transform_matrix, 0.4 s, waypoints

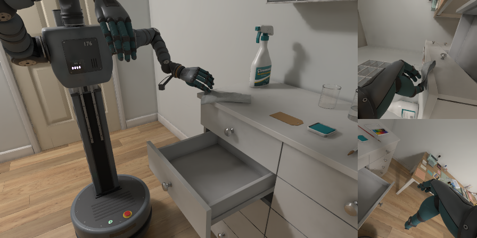R 445 65 1096, 0 0 -100, 100 0 0, 96, tips 15 -12 123, 21 106 124, 4 106 125, -13 107 122, -28 104 102. L 297 451 875, 48 66 -57, -87 25 -43, 20, tips 15 -31 126, 21 -67 127, 4 -64 126, -14 -64 123, -31 -67 111. Camera 1058 -113 1196, -79 43 -44, 50 87 -3
right matrix: 0.002 1.000 -0.002 0.445 1.000 -0.002 -0.001 0.065 -0.001 -0.002 -1.000 1.096; gripper: 0.096; thumb: 0.015 -0.012 0.123; index: 0.021 0.106 0.124; middle: 0.004 0.106 0.125; ring: -0.013 0.107 0.122; little: -0.028 0.104 0.102
left matrix: 0.139 -0.867 0.479 0.297 -0.704 0.254 0.664 0.451 -0.697 -0.430 -0.574 0.875; gripper: 0.020; thumb: 0.015 -0.031 0.126; index: 0.021 -0.067 0.127; middle: 0.004 -0.064 0.126; ring: -0.014 -0.064 0.123; little: -0.031 -0.067 0.111

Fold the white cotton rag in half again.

right matrix: 0.002 1.000 -0.001 0.445 1.000 -0.002 0.000 0.065 0.000 -0.001 -1.000 1.096
left matrix: 0.115 -0.837 0.535 0.290 -0.681 0.325 0.656 0.445 -0.723 -0.440 -0.533 0.885; gripper: 0.046; thumb: 0.015 -0.016 0.125; index: 0.021 -0.078 0.125; middle: 0.004 -0.077 0.125; ring: -0.013 -0.078 0.122; little: -0.027 -0.080 0.109
